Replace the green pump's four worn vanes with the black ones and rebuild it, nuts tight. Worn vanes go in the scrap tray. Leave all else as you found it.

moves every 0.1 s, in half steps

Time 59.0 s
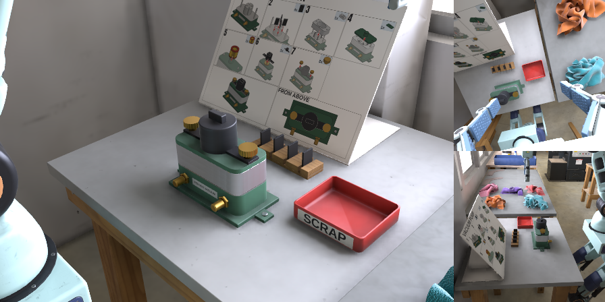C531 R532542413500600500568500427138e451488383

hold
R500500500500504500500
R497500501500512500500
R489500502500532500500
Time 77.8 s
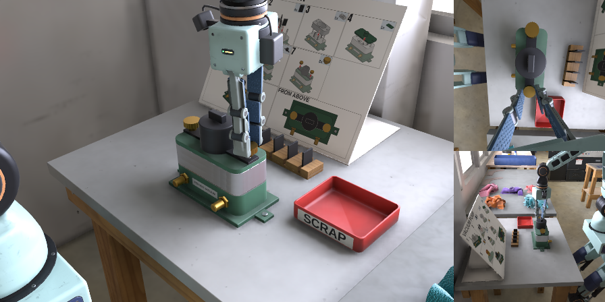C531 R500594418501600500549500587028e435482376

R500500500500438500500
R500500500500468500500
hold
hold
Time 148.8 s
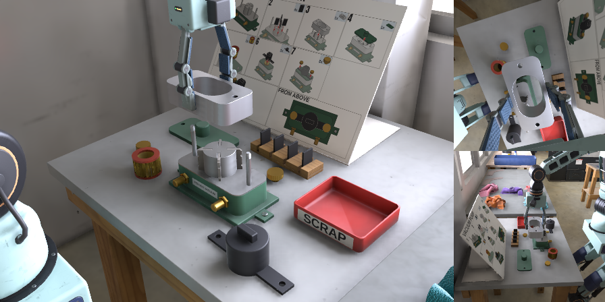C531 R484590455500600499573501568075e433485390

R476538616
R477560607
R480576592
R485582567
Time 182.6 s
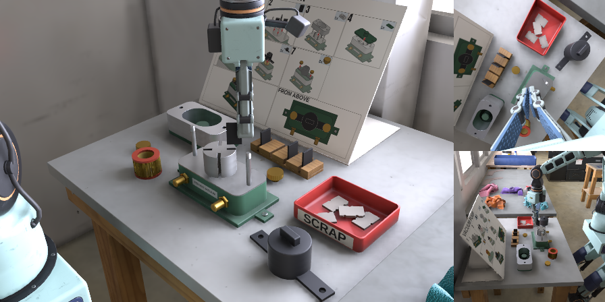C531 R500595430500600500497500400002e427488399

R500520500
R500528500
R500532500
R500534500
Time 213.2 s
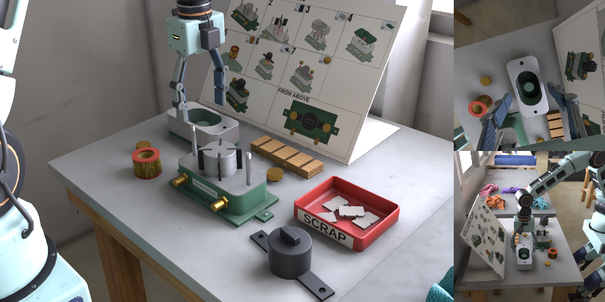C531 R479610481500600499573501568090e437499416

hold
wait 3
R497504501501500498500
R496510502
R497524501
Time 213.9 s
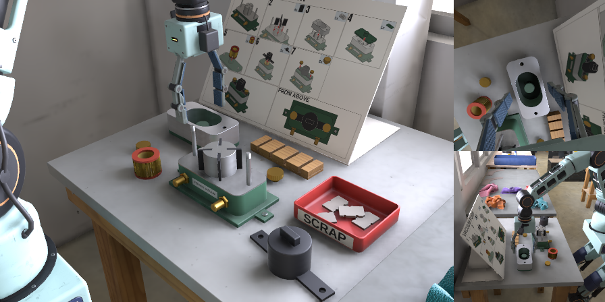C531 R478611481501600500573500569090e437498416

R498536499500502500500
R500536500
R500530500500500500500
R500520500
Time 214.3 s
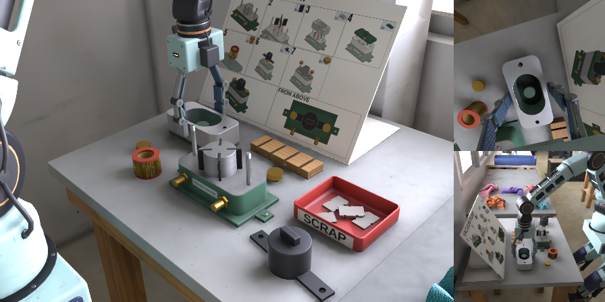C531 R478619481500600500573500568090e438501419

R500510500
hold
hold
R500500500500500500474
hold
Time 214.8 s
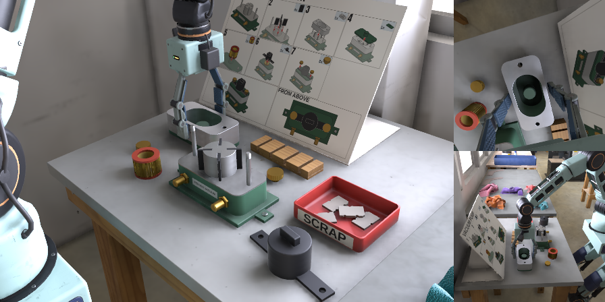C531 R478619481500600500573500568090e438501419

hold
hold
hold
hold
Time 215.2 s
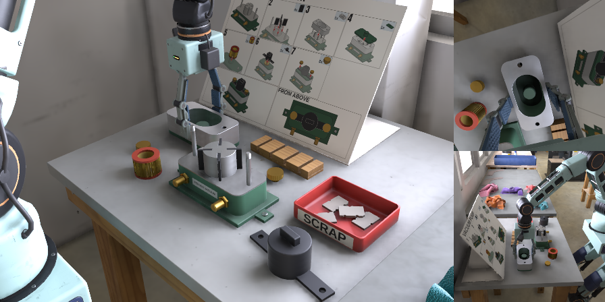C531 R478619481500600500573500568075e438501419

hold
hold
R500490500
R500478500
R501446496
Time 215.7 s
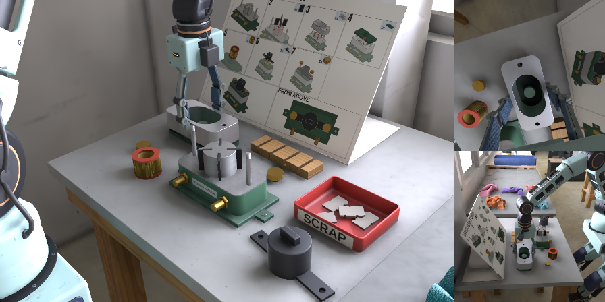C531 R478617481500600499573500568075e438501419

R503418485
R508396462
R515396433
R520408403
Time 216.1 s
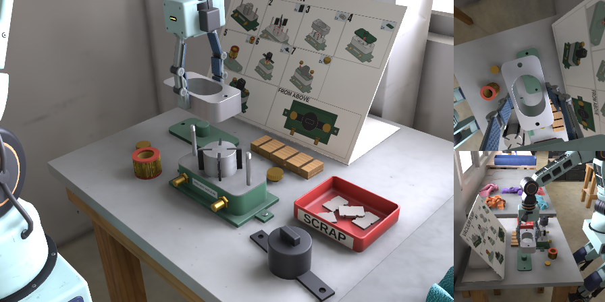C531 R480596470501600500573499568075e435492406

R524426387
R525452378
R524478379
R522492390
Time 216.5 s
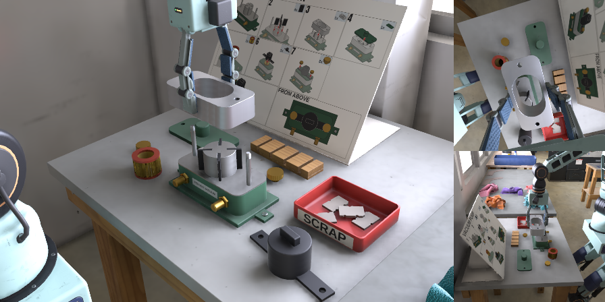C531 R485588447501600501573499568075e431484386

R520496403
R514506431
R510518456
R504518479
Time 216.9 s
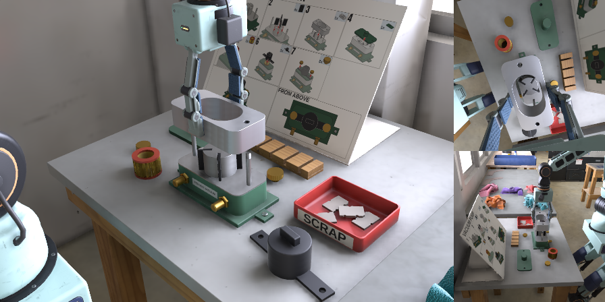C531 R489591430501600500573500568075e429482378

R502512494500500500500
hold
R500498500
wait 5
R498498499
